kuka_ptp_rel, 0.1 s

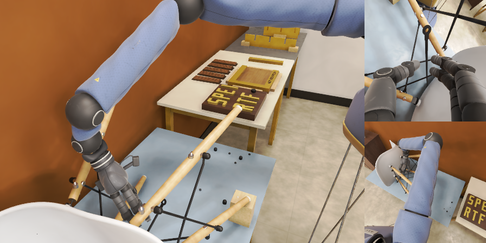R joints 95 16 -124 74 -63 45 46, 770 -41 239, -48 23 -85, -13 94 33, 22, tips 0 -23 176, 15 22 178, -15 21 178. Torso joints 748. Base. Camera 681 533 889, -5 -86 -51, -100 6 0

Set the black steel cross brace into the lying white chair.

PTP_REL {A1 -0.03, A2 -2.03, A3 -1.51, A4 -1.65, A5 -0.66, A6 1.12, A7 -2.03}
GRIP(22.6)
